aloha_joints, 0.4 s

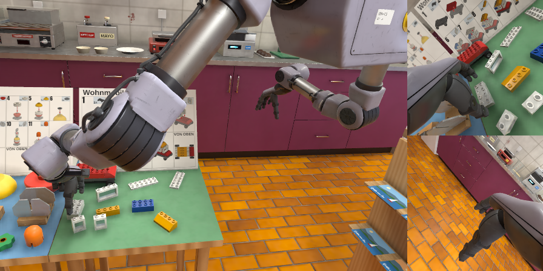R joints 1 9 101 8 -65 2, 491 -317 149, 0 0 -100, 100 0 0, 96, tips 15 -12 123, 26 105 124, 5 106 125, -16 106 122, -40 102 103. L joints -15 44 82 74 -39 -47, 357 515 47, 0 0 -100, -92 40 0, 76, tips 15 -1 125, 25 -92 126, 5 -92 126, -11 -40 66, -27 -38 60. Torso joints 563. Base. Camera -393 584 597, 76 -49 -43, -52 -85 7
[-0.261, 0.774, 1.423, 1.300, -0.686, -0.828, 0.79, 0.015, -0.001, 0.125, 0.025, -0.092, 0.126, 0.005, -0.092, 0.126, -0.011, -0.040, 0.066, -0.027, -0.038, 0.060, 0.019, 0.150, 1.769, 0.133, -1.140, 0.032, 1.00, 0.015, -0.012, 0.123, 0.026, 0.105, 0.124, 0.005, 0.106, 0.125, -0.016, 0.106, 0.122, -0.040, 0.102, 0.103, 0.563, 0.000, 0.000, 0.000]

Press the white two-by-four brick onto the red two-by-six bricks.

[-0.246, 0.764, 1.400, 1.310, -0.695, -0.856, 0.79, 0.015, -0.001, 0.125, 0.025, -0.092, 0.126, 0.005, -0.092, 0.126, -0.011, -0.040, 0.066, -0.027, -0.038, 0.060, 0.019, 0.150, 1.769, 0.133, -1.140, 0.032, 1.00, 0.015, -0.012, 0.123, 0.026, 0.105, 0.124, 0.005, 0.106, 0.125, -0.016, 0.106, 0.122, -0.040, 0.102, 0.103, 0.563, 0.000, 0.000, 0.000]
